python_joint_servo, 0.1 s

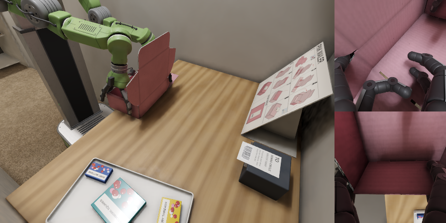R joints -20 28 38 19 24 -109 45, 587 -61 839, -2 -21 -98, 98 18 -5, 126, tips 19 -74 146, 18 74 146, -18 73 147, -18 -74 146. L joints 10 -16 43 61 58 -60 36, 607 161 838, 68 -41 -61, -62 -77 -17, 88, tips 18 37 140, 18 -66 145, -18 22 98, -18 47 146. Torso joints 752. Base. Camera 1096 -363 1318, -46 57 -68, 76 64 3
right.servo_j([-0.353, 0.484, 0.656, 0.331, 0.418, -1.894, 0.784])
right.gripper.move(0.126)
right.move_thumb(0.019, -0.074, 0.146)
right.move_index(0.018, 0.074, 0.146)
right.move_middle(-0.018, 0.073, 0.147)
right.move_ring(-0.018, -0.074, 0.146)
left.servo_j([0.180, -0.287, 0.751, 1.058, 1.010, -1.051, 0.634])
left.gripper.move(0.088)
left.move_thumb(0.018, 0.037, 0.140)
left.move_index(0.018, -0.066, 0.145)
left.move_middle(-0.018, 0.022, 0.098)
left.move_ring(-0.018, 0.047, 0.146)
torso.move(0.752)
base.move(0.000, 0.000, 0.000)

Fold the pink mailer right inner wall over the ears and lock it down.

right.servo_j([-0.388, 0.534, 0.599, 0.306, 0.320, -1.896, 0.832])
right.move_thumb(0.019, -0.073, 0.147)
right.move_index(0.018, 0.076, 0.146)
right.move_middle(-0.018, 0.074, 0.146)
right.move_ring(-0.018, -0.074, 0.147)
left.servo_j([0.170, -0.281, 0.722, 1.045, 0.983, -1.017, 0.592])
left.gripper.move(0.073)
left.move_thumb(0.018, 0.038, 0.140)
left.move_index(0.018, -0.061, 0.147)
left.move_ring(-0.018, 0.057, 0.146)
torso.move(0.751)
